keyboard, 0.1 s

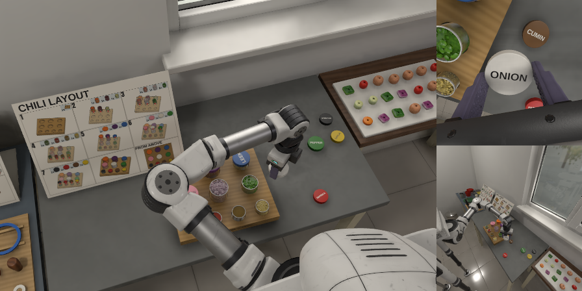R 205 1074 622, 0 100 0, 55 -1 84, 58. Base. Camera 1165, 2 84 54, 100 -3 0

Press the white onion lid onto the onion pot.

> a22 r4 s7 x10
